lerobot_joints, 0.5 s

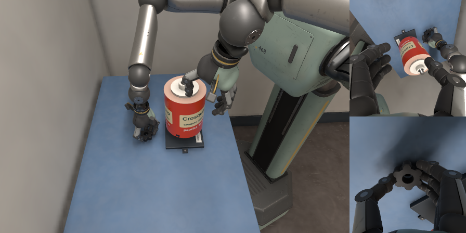R joints 99 26 -126 91 -58 7 -53, 551 -177 26, 0 -1 -100, -89 -46 0, 39, tips 0 -29 144, 23 24 146, 0 28 147, -23 25 146. L joints 137 36 -104 116 -67 38 -49, 451 73 397, 6 -27 -96, 66 -71 25, 63, tips 0 41 145, 23 -39 147, 0 -40 147, -23 -39 146. Torso joints 657. Base. Camera 720 438 818, -30 -60 -74, -89 46 -1
{"right_j1.pos": 98.9, "right_j2.pos": 25.6, "right_j3.pos": -126.3, "right_j4.pos": 91.1, "right_j5.pos": -57.8, "right_j6.pos": 7.2, "right_j7.pos": -52.6, "right_grip.pos": 31, "right_thumb_x.pos": 0.0, "right_thumb_y.pos": -28.8, "right_thumb_z.pos": 144.5, "right_index_x.pos": 23.0, "right_index_y.pos": 24.1, "right_index_z.pos": 146.4, "right_middle_x.pos": 0.0, "right_middle_y.pos": 27.9, "right_middle_z.pos": 146.7, "right_ring_x.pos": -23.0, "right_ring_y.pos": 25.1, "right_ring_z.pos": 146.2, "left_j1.pos": 137.3, "left_j2.pos": 36.2, "left_j3.pos": -104.3, "left_j4.pos": 115.9, "left_j5.pos": -66.5, "left_j6.pos": 38.3, "left_j7.pos": -49.0, "left_grip.pos": 50, "left_thumb_x.pos": 0.0, "left_thumb_y.pos": 41.1, "left_thumb_z.pos": 145.0, "left_index_x.pos": 23.0, "left_index_y.pos": -39.1, "left_index_z.pos": 146.7, "left_middle_x.pos": 0.0, "left_middle_y.pos": -39.8, "left_middle_z.pos": 146.7, "left_ring_x.pos": -23.0, "left_ring_y.pos": -38.8, "left_ring_z.pos": 146.4, "t1.pos": 657.2, "forward.pos": 0.0, "left.pos": 0.0, "turn_left.pos": 0.0}

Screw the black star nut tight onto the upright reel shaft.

{"right_j1.pos": 105.7, "right_j2.pos": 30.0, "right_j3.pos": -122.1, "right_j4.pos": 96.1, "right_j5.pos": -62.9, "right_j6.pos": 10.6, "right_j7.pos": -47.6, "right_grip.pos": 19, "right_thumb_x.pos": 0.0, "right_thumb_y.pos": -12.9, "right_thumb_z.pos": 139.5, "right_index_x.pos": 23.0, "right_index_y.pos": 18.2, "right_index_z.pos": 145.3, "right_middle_x.pos": 0.0, "right_middle_y.pos": 17.0, "right_middle_z.pos": 143.8, "right_ring_x.pos": -23.0, "right_ring_y.pos": 18.9, "right_ring_z.pos": 145.1, "left_j1.pos": 137.3, "left_j2.pos": 36.2, "left_j3.pos": -104.3, "left_j4.pos": 116.0, "left_j5.pos": -66.5, "left_j6.pos": 38.3, "left_j7.pos": -49.0, "left_grip.pos": 50, "left_thumb_x.pos": 0.0, "left_thumb_y.pos": 41.3, "left_thumb_z.pos": 145.3, "left_index_x.pos": 23.0, "left_index_y.pos": -39.5, "left_index_z.pos": 146.7, "left_middle_x.pos": 0.0, "left_middle_y.pos": -39.2, "left_middle_z.pos": 146.7, "left_ring_x.pos": -23.0, "left_ring_y.pos": -38.8, "left_ring_z.pos": 146.3, "t1.pos": 657.2, "forward.pos": -0.1, "left.pos": 0.0, "turn_left.pos": 0.0}
